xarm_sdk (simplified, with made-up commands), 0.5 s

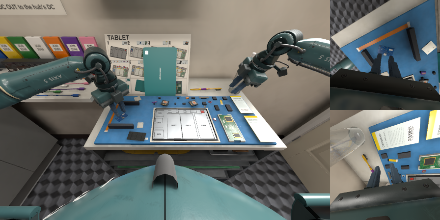R 537 -318 97, 27 17 -95, -96 6 -26, 28. L 427 189 55, 0 -1 -100, 78 -63 1, 20. Base. Head 0 46. Camera 110 0 389, 70 0 -72, 0 -100 0
right.set_servo_cartesian([536.9, -318.1, 97.1, -164.5, 10.5, -90.5])
right.set_gripper_position(216)
left.set_servo_cartesian([427.0, 189.2, 55.4, 179.6, 0.3, 51.2])
left.set_gripper_position(158)
base.move(0.0, 0.0, 0.0)
head.move(0.0, 45.8)

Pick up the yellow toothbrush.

right.set_servo_cartesian([645.4, -303.4, 57.7, -169.5, -0.4, -89.5])
left.set_servo_cartesian([427.0, 189.3, 54.7, 179.6, 0.4, 51.2])
